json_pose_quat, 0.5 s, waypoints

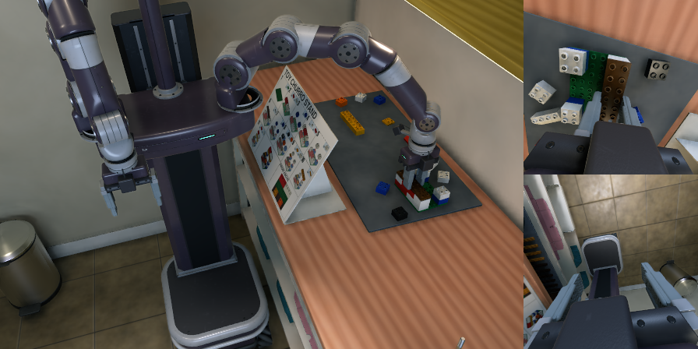R 323 -134 224, 0 0 -100, 0 -100 0, 94. L 329 618 68, 1 0 -100, 5 -100 0, 31. Base. Camera 1152 -14 975, -73 17 -66, 27 96 -6
{"right": {"position": [0.323, -0.134, 0.224], "rotation": [0.001, 1.000, 0.000, -0.001], "gripper": 0.094}, "left": {"position": [0.329, 0.618, 0.068], "rotation": [0.002, -1.000, -0.025, -0.003], "gripper": 0.031}, "base": [0.000, 0.000, 0.000]}

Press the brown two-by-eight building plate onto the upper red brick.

{"right": {"position": [0.322, -0.135, 0.224]}, "left": {"position": [0.329, 0.616, 0.056], "rotation": [0.001, -1.000, -0.026, -0.003], "gripper": 0.000}}
